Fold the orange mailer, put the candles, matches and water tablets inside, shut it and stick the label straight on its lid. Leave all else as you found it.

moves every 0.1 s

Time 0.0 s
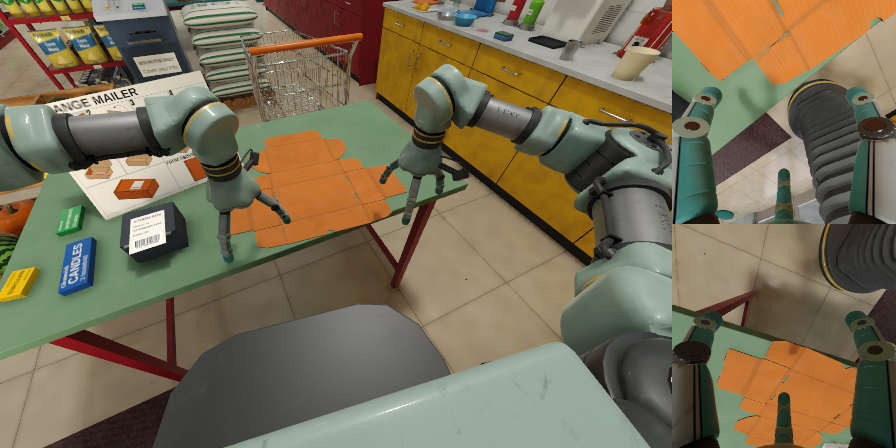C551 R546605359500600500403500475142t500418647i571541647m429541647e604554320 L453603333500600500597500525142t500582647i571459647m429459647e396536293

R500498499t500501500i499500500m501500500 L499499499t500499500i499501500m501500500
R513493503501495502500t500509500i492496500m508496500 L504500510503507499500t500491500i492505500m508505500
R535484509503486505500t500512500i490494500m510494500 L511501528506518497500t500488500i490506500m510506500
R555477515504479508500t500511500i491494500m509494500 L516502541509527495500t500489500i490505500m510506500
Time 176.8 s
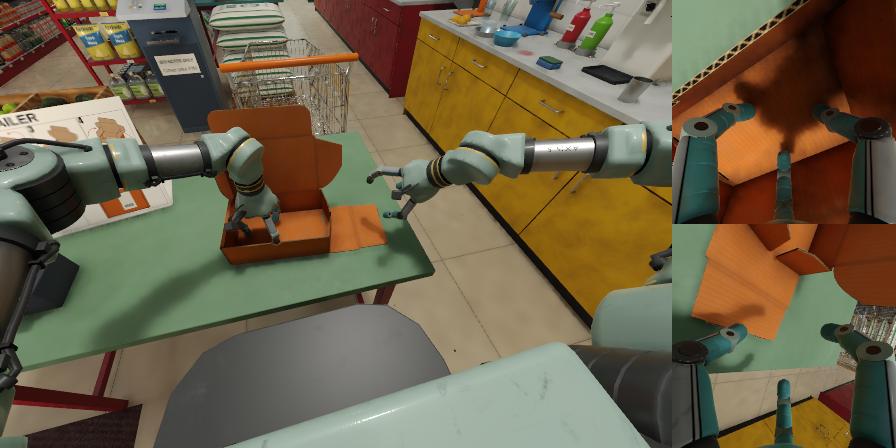C551 R533608363450575544491445583093t500446647i547527647m453527647e621541305 L454628349500600500401500486074t500545647i539478647m461478647e407548301

R497527498537457479500 L499514498
R496523497533463481500 L499512498
R496513497521477488500
Li499499501
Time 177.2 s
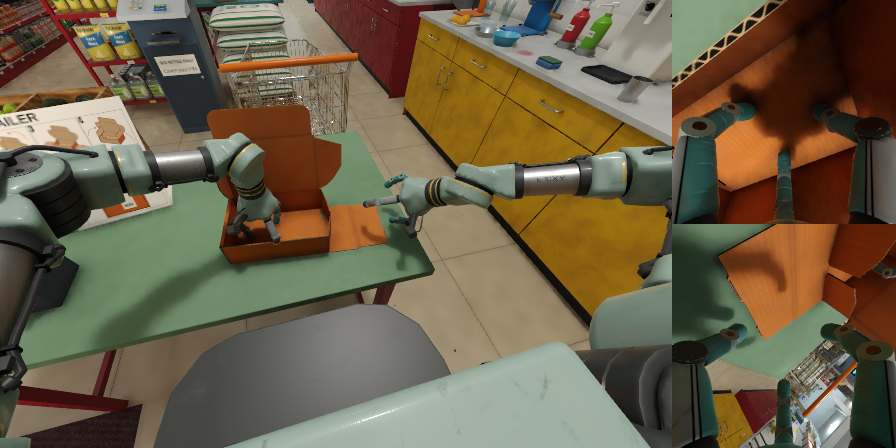C550 R532616363445568549446426541093t500446647i547527647m453527647e621546306 L454630350500600501401501486073t500545646i540478646m461478646e407550302

hold
Lm499499501
R499500500
Li499498502
R498502500
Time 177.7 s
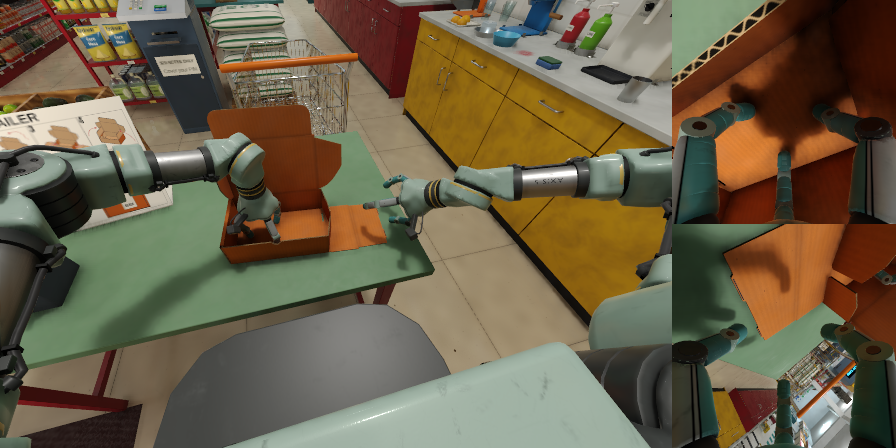C550 R532616364445567549445426539093t500446647i547527647m453527647e621547306 L454630350500600500401501486073t500545646i540478646m461478646e407550302

R496507501 Lt500500501m499498501
R494513501
R493514500 Li498498502
R492511498
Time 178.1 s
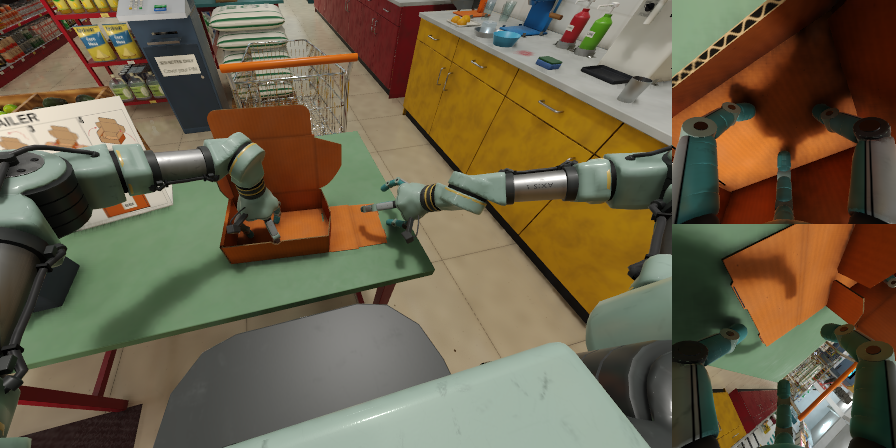C550 R531620364445567549445426539093t500446647i547527647m453527647e620550308 L454630350501600500401501486073t500545647i539478646m461478646e407550302

R490506498
R489503498 Lt500501500i498497501
R488501498 Lm498498501
R488498498t500495500
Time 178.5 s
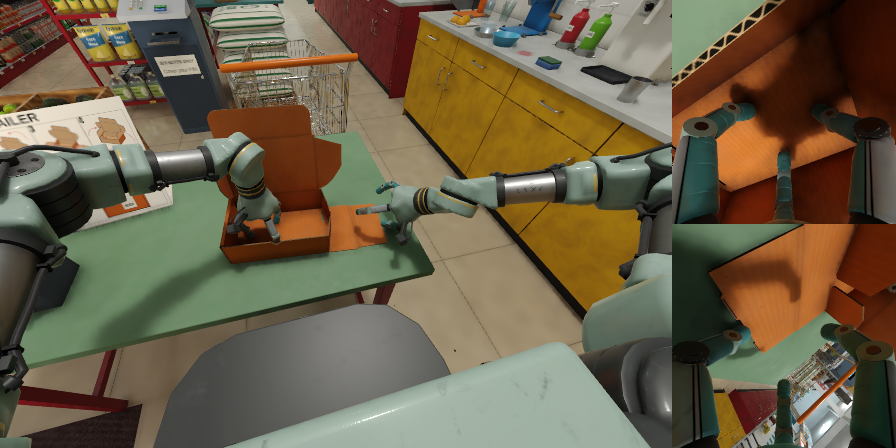C550 R527622364445568549445426539090t500450646i547527647m453527647e618551310 L454630350501600500401501486073t500545647i539478646m461478646e407550302

R488494498t500495500
R485489497t500495501
R483485495
R480480495
